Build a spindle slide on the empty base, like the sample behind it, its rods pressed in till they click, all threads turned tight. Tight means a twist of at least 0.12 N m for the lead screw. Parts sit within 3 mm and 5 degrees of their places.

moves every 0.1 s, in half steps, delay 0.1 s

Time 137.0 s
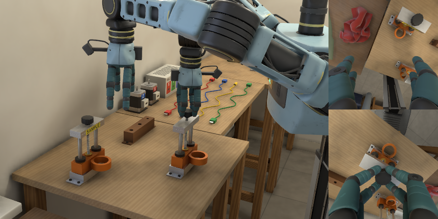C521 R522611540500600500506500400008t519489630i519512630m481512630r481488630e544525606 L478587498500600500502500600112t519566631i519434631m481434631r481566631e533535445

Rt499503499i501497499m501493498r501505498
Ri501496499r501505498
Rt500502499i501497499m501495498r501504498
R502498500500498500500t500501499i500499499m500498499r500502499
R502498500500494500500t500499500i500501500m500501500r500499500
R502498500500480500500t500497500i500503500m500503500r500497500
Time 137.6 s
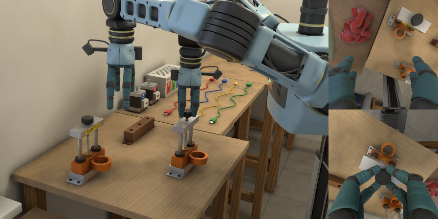C521 R522611540500600500504500400010t519487630i519513630m481513631r481487631e544525606 L478587498500600500502500600112t519566631i519434631m481434631r481566631e533535445

R502498500500462500500t500495500i500505500m500505500r500495500
R502498500500428500500t500492500i500508500m500508500r500493500
R502498500500394500500t499492500m500507500
R502500500500370500500t500496500i500503500m500504500
R502500502500358500500
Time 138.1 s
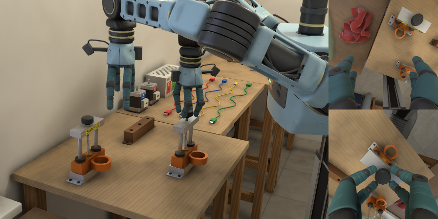C521 R522611540500600500552500415027t519478631i519521630m481521631r481479631e542529609 L478587498500600500502500600112t519566631i519434631m481434631r481566631e533535445

R502500502500356500500
R504500500500354500500e487530511
R504500500500354500500
R502500500500354500500
R502498500500354502500
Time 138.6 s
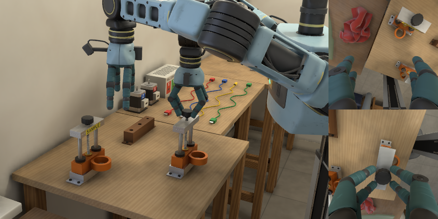C521 R522611540501600500600499497027t519478631i519521630m481521631r481479631e539536611 L478587498500600500502500600112t519566631i519434631m481434631r481566631e533535445

R502498500500354502500
R502500500500352500500e491526509
R502500500500352500500
R502500500500354500500
R504500500500354500500
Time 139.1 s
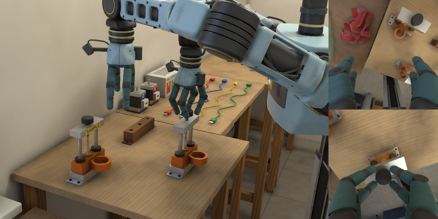C521 R522611540500600500557500582026t519478631i519521630m481521631r481479631e537541613 L478587498500600500502500600112t519566631i519434631m481434631r481566631e533535445

R502498500500354500500e492524507
R504500500500354500500
R502498500500354500500
R502500500500354500500e494520506
R502498502500352500500
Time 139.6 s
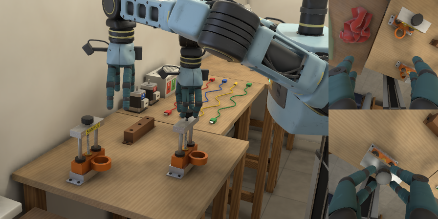C521 R522611540500600500461500592026t519478631i519521630m481521631r481479631e535546614 L478587498500600500502500600112t519566631i519434631m481434631r481566631e533535445

R502500502498352500500
R502500500498352500500
R502500500500354500500e496518502
R502500500500354500500
R502498500500354500500
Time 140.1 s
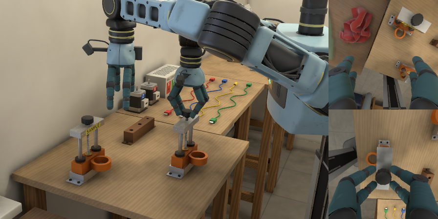C521 R522611540500600500401500517026t519478631i519521630m481521631r481479631e535550615 L478587498500600500502500600112t519566631i519434631m481434631r481566631e533536445

R502498500500354500500
R502498500500354500500e496514502
R502500500500354500500
R502500500500360500500
R502500500500398500500
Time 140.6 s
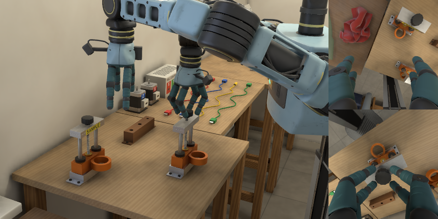C521 R522611540500600500432500427026t519478631i519521630m481521631r481479631e534553615 L478587498500600500502500600112t519566631i519434631m481434631r481566631e533535445

R502500500500440500500
hold
hold
hold
hold
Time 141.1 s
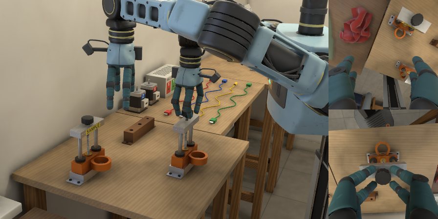C521 R522611540500600500453500412026t519478631i519521630m481521631r481479631e534554615 L478587498500600500502500600112t519566631i519434631m481434631r481566631e533535445

Rt500511500i500490500m500490500r500510500
Rt500502500i500497500m500496499r500504499
Rt500502500i500498500m500497500r500503500
Rt500504500i500496500m500495500r500504500
Rt500504501i500496501m500496501r500503501
Rt500504500m500496500r500504500
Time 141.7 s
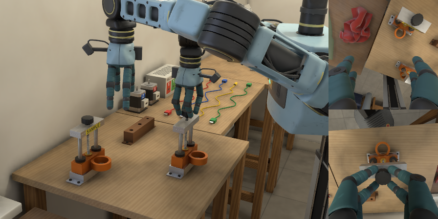C521 R522611540500600500453500412014t519485631i519515631m481515631r481485631e534554615 L478587498500600500502500600112t519566631i519434631m481434631r481566631e533535445

Rt500501499i500499499m500498499r500502499
Rt499504498i500494497m500493497r500506497
Rt499507497i500490495m500489495r500511495
Ri500490496
R502498500500524500500t500505498i500492497r500509497
R502498500500564500500t500503499i500494498m500493498r500506498
R502498500500604500500e504484502
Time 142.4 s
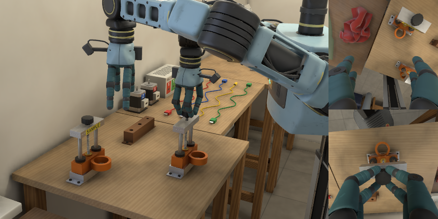C521 R522611540501600500444500417009t519488630i519512630m481512630r481487630e534554615 L478587498500600500502500600112t519566631i519434631m481434631r481566631e533535445

R504498500500628502500
R504498500500636502500t500504499i500493498m500492497r500507498
R504498500500640500500t500505498i500492497m500491496r500509497
R504498500500640500500t500506498i500491497m500490496
R504498502500642500500i500491496r500510496e504482498
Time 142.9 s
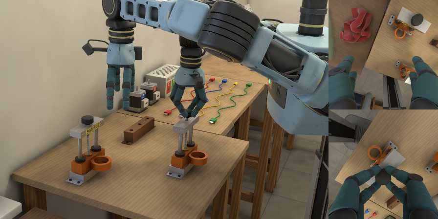C521 R522611540500600500400500493008t519488630i519512630m481512631r481488630e534551615 L478587498500600500502500600112t519566631i519434631m481434631r481566631e533535445

R504498500500642500500m500490496
R504498500500642500500
R504498500500640500500
R504498500500640500500e506478498
R502498500500640500500
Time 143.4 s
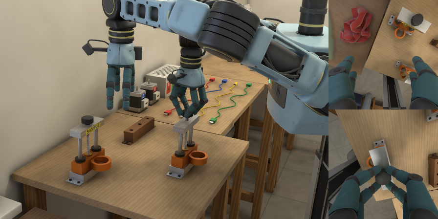C521 R522611540500600500437500577007t519489630i519512630m481512630r481488630e535547614 L478587498500600500502500600112t519566631i519434631m481434631r481566631e533535445

R502498500500642500500
R502498500500642500500
R504498500500642500500
R504498500500642500500e505478492
R504498500500642500500
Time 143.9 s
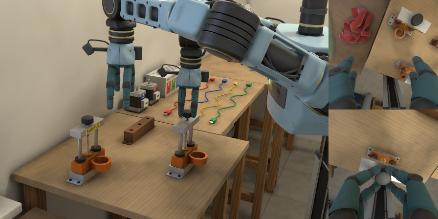C521 R522611540500600500528500596007t519489630i519512630m481512630r481488630e536543614 L478587498500600500502500600112t519566631i519434631m481434631r481566631e533535445

R502498500500640500500
R502498500500640500500e507474489
R502498500500640500500
R502498498500642500500
R502498500500642500500
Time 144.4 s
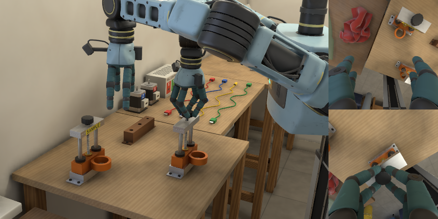C521 R522611540500600500595500533007t519489630i519512630m481512630r481488630e538538612 L478587498500600500502500600112t519566631i519434631m481434631r481566631e533535445

R502498498500642500500e509472487
R502498500500642500500
R502498498500640500500
R502498500500640498500
R502498500500640498500e513468483
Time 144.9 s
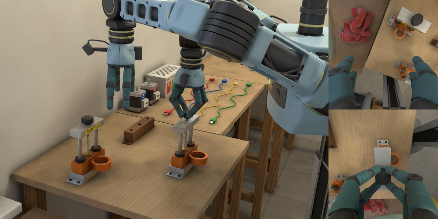C521 R522612540500600500581500441007t519489630i519512630m481512630r481488630e540533610 L478587498500600500502500600112t519566631i519434631m481434631r481566631e533535445

R502498500500642500500
R502498500500642500500
R502498500500618500500
R502498500500578500500
hold
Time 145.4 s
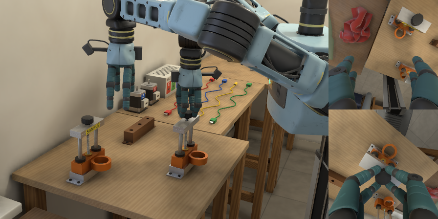C521 R522612540500600500508500400007t519488630i519512630m481512630r481488630e543527607 L478587498500600500502500600112t519566631i519434631m481434631r481566631e533535445

Rt499503499i501493498m501492497r501508497
Rt499502499i501495498m501493497r501506497
Ri501495498m501493497r501506497
Ri501496498m501495498r501505498
R502498500500498500500t500501500i500499500m500498500r500502500
R502498500500494500500t500499500i500501500m500501500r500499500
R502498500500480500500t500497500i500503500m500503500r500497500
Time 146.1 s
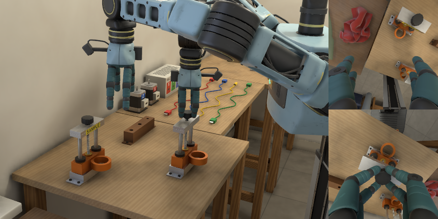C521 R522612540500600500502500400009t519487630i519512630m481512631r481487631e543526607 L478587498500600500502500600112t519566631i519434631m481434631r481566631e533535445

R502498500500462500500t500495500i500505500m500505500r500495500
R502498500500426500500t500492500i500508500m500509500r500493500
R502498500500394500500t500492500m500508500r500494500
R502500500500370500500t500496500m500505500r500497500
R502500502500360500500m500501500
